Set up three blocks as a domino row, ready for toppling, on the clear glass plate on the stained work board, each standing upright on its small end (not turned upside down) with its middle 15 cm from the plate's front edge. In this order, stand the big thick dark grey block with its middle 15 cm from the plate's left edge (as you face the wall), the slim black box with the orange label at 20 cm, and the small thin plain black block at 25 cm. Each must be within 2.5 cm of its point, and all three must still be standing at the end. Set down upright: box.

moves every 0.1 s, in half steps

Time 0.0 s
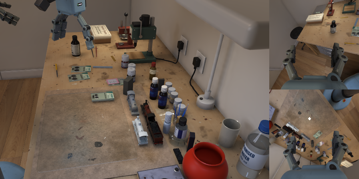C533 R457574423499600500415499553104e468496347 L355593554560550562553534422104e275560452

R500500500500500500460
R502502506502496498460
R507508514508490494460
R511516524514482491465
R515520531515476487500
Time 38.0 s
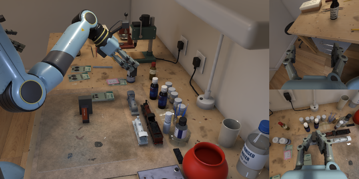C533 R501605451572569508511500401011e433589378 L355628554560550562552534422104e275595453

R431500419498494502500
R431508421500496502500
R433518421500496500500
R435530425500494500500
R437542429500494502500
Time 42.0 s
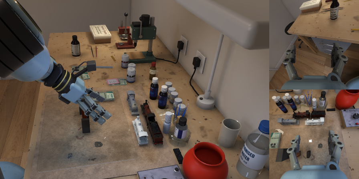C533 R480620404570570515521500402085e454534332 L355628554560550562552534422104e275595452

R498500500
hold
hold
hold
hold
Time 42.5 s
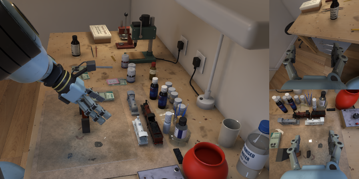C533 R480620404570570515521500402085e454535331 L355628554560550562552534422104e275595452

hold
hold
hold
hold
hold
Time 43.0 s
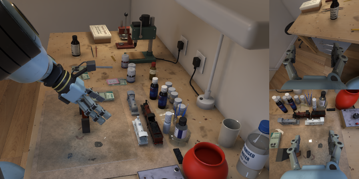C533 R480620404570570515521500402085e454535331 L355628554560550562552534422104e275595452

done
